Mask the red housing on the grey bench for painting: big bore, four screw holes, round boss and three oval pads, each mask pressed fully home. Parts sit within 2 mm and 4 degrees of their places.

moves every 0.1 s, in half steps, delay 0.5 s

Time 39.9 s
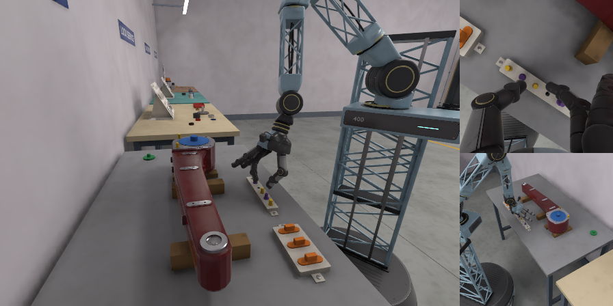C520 R534593437470592475431497572035t500469675i530622660m500528678r470625657e564419488

Rt500504500m500496500
Rt500504500m500496500
Rt500504500m500496500
Rm500496500
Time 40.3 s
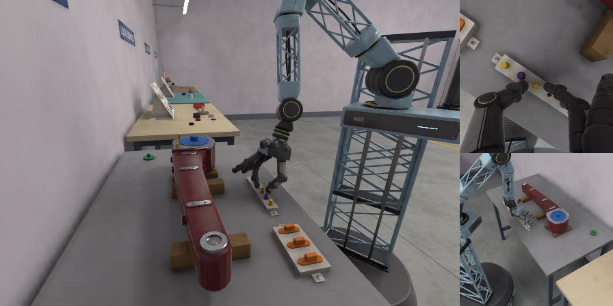C520 R535598437470592475431497572026t500474675i530622660m500523678r470625657e560424489

R500500500t500504500m500496500
Rm500496500
Rt500504500m500495500
Rm500495500
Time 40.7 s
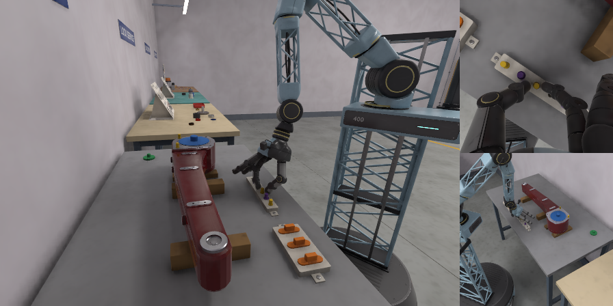C520 R535598437470592475431497572017t500478675i530622660m500518678r470625657e559424489

Rt500502499m500495498r500499501
Rt500510495i500499500m500482491r500496503
Rt500519491i500496503m500470483r500493506
Rt500522490i500493506m500468482r500493506
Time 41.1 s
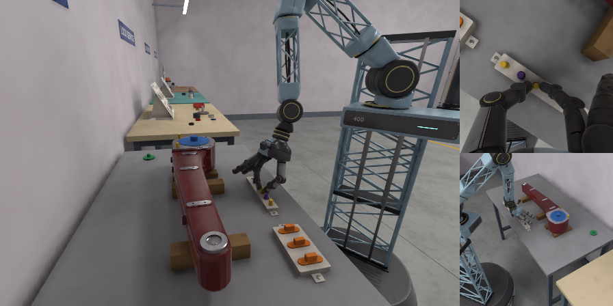C520 R535598437470592475431497572010t500481675i530622660m500514678r470625657e559424489

R500498500i500494505r500492506
R500488500i500495503r500492506
R500476502i500496503r500492506
R493460509i500497502r500492505
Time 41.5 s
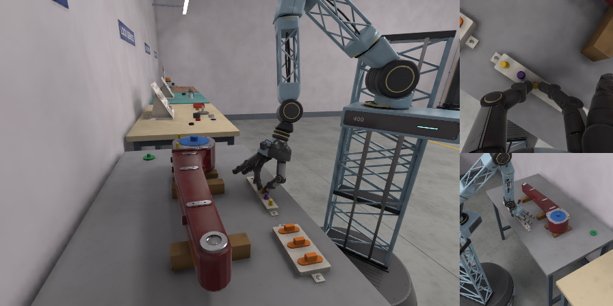C520 R535598437470592475431497572006t500483675i530618663m500512677r470621660e559424489

R483450522500504498500r500492505
R468446545500508498500r500493504
R454444565500510500500r500492504
R445444576500512500500i500499501
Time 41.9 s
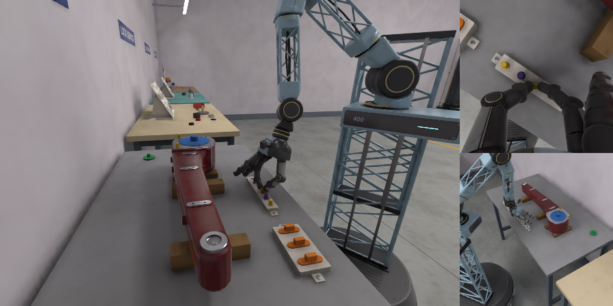C520 R535595437470592475431497572005t500483675i530608670m500512677r470612667e562422489

R442444578500512500500r500494503
R445444576502512500500i500499500r500494503
R445444576502514500500
R445444576500514500500
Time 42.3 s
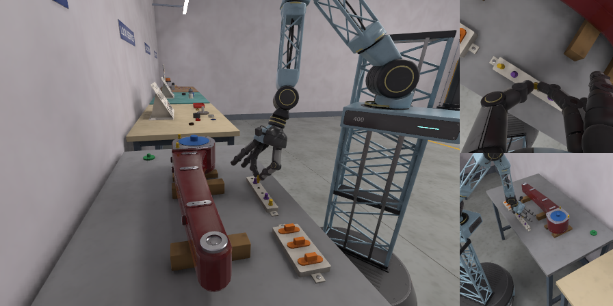C520 R528584446469592477434497575005t500483675i530608670m500512677r470603672e572412493

R445446576500512500500
R442448578500514500500
R440454577500518500500
R440464583502516500500
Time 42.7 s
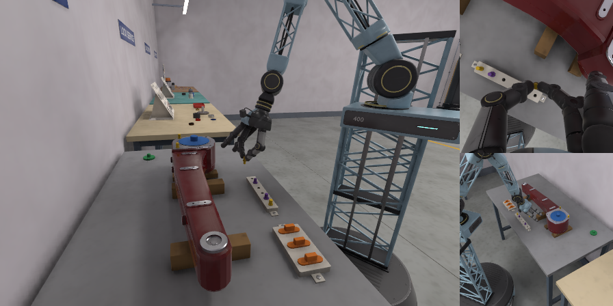C520 R516573462467592480442496581005t500483675i530603673m500512677r470596676e583404499

R437474585502512500500
R435488587500510500500
R437498587500510502500
R442504582502510502500
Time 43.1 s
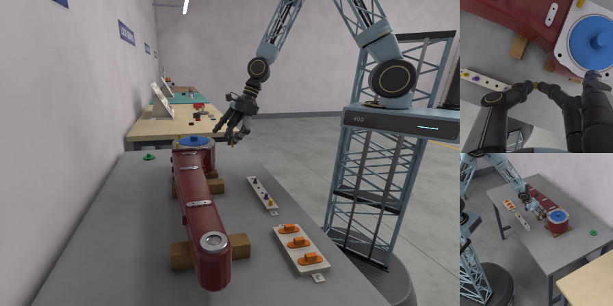C520 R504562478465592484451497587005t500483675i530601674m500512677r470595676e590401502

R449506572502510502500
R462506550500508500500
R476504531500506500500
R490502513
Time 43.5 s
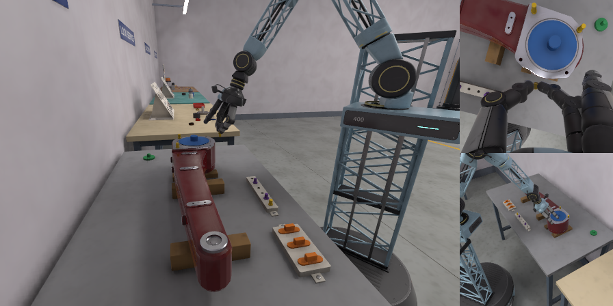C520 R491559497464592486458497591005t500483675i530601674m500512677r470595676e587404508

R498500502
hold
hold
R496500498500500502500
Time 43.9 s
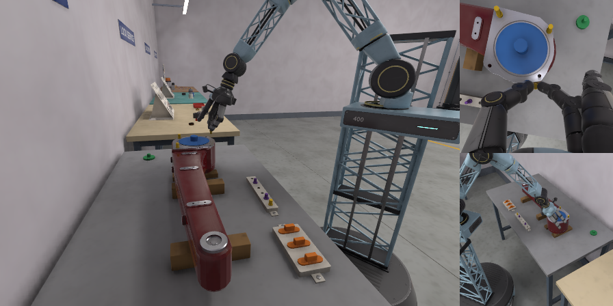C520 R482560509464592488464497593005t500483675i530601674m500512677r470595676e582408511

R492502497498500502500
R484506498494500501500
R480508498492500501500
R482508498492500501500
R488504497494500501500
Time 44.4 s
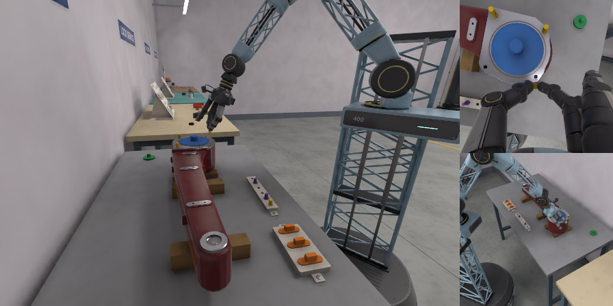C520 R482560509463592489464497593005t500483675i530601674m500512677r470595676e582408511

R496504500
R498506498
R500506498
R500506500
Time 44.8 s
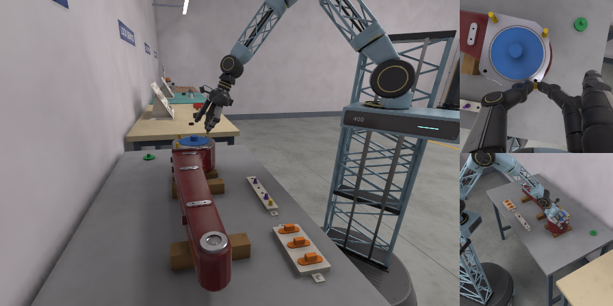C520 R478561508462591485464501593005t500483675i530601674m500512677r470595676e580411516

hold
R500506500
R500508500
R500510500
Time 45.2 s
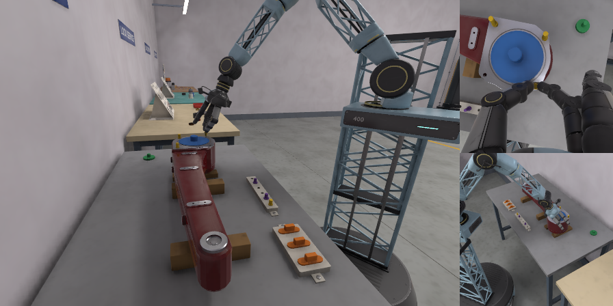C520 R477562508462591483464502593005t500483675i530601674m500512677r470595676e580413518

hold
R500504500
hold
hold
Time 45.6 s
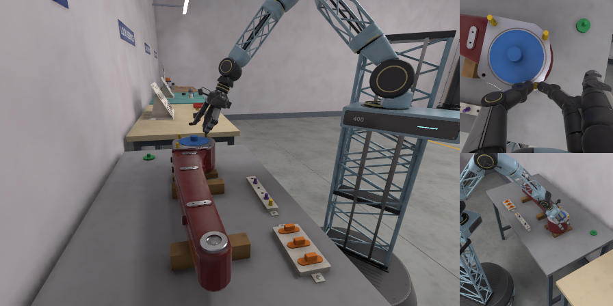C520 R477564508462591483464502593005t500483675i530601674m500512677r470595676e579413518

R500506500
R500510500
R500514500
R500516500
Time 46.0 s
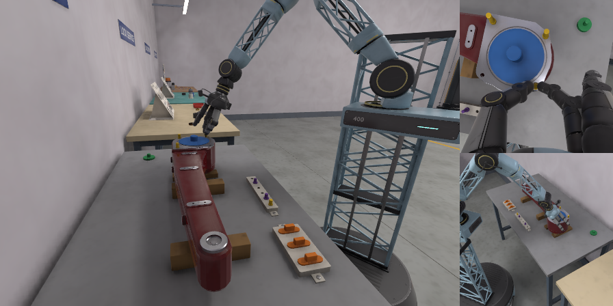C520 R477565508462591483464502593005t500483675i530601674m500512677r470595676e578414518

R500516500
R500516500
hold
hold
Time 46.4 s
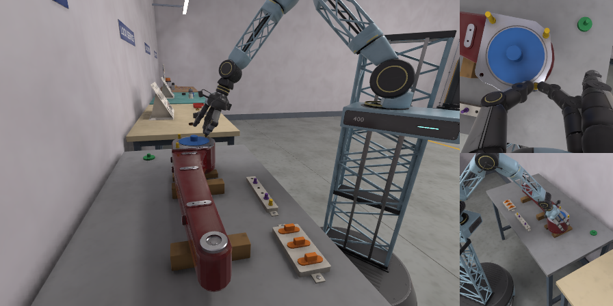C520 R477565508462591483464502593005t500483675i530601674m500512677r470595676e578414519

R500506500
R500500500
R500498500
R500496500
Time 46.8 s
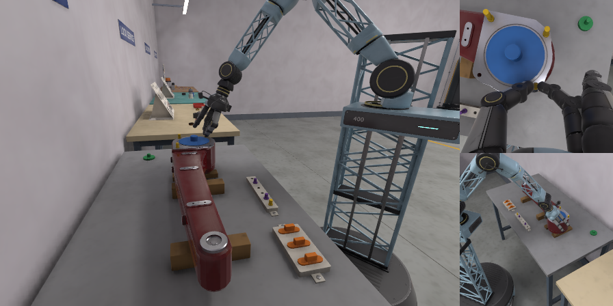C520 R477567508462591483464502593005t500483674i530601674m500512677r470595676e577415519

hold
hold
R500500500t500511496i500504498m500484493
Rt500501500i500501500m500499500
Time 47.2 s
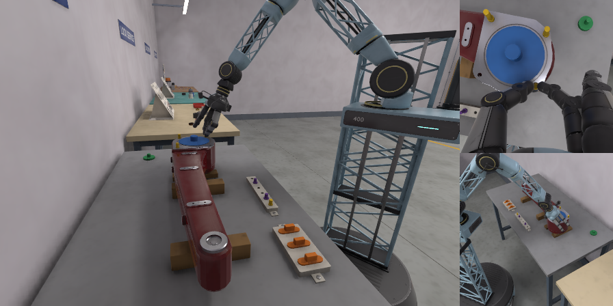C520 R477566508462591483464502593005t500483675i530601674m500512677r470595676e578415519

Rt500499500m500501500
R500502500
Rt500499499m500500499
Ri500503498m500501500r500502499
R500500500t500495500i500507496m500507500r500507497
R500496500t500489501i500513492m500513501r500517491
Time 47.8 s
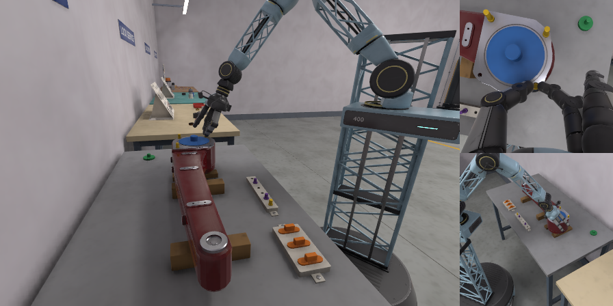C520 R477566508462591483464502593007t500482675i530603674m500513678r470595676e578415519

R500484500t500485501i500518488m500514500r500520488
R504472497t500486501i500512491m500513501r500519487
R517464476500498500500t500492500i500514489m500508500r500514489
R530464453500494500500t500497500i500511491r500509492
R545478429502492500500
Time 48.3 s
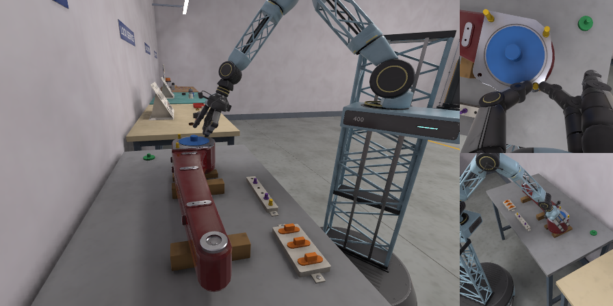C520 R477566508462591483464502593015t500479675i530602674m500517677r470599675e578415519

R557492414502490500500i500505496r500503497
R562502405502490498500i500503497
R562506405502490498500
R560512406500492500500
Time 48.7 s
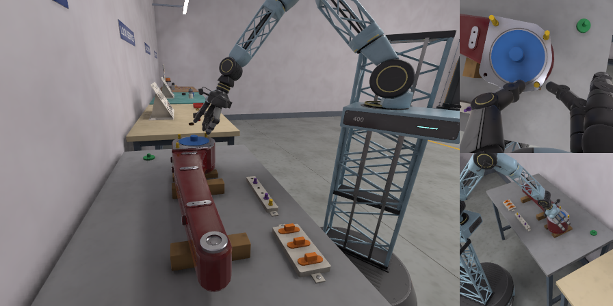C520 R479561505462591483463502593043t500465676i530616665m500531678r470621661e582410515

R559518408500492500500
R559526410502488498500
R559534408502486498500
R559540410502486498500
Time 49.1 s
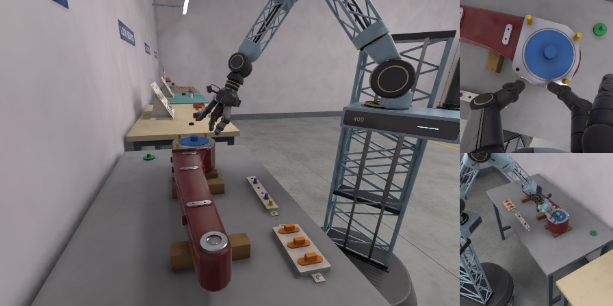C520 R491559487463591482457501590044t500465676i530623658m500532678r470624657e587404506

R557542414502488500500
R557544414500490500500
R557546414500490500500
R556544416502490500500
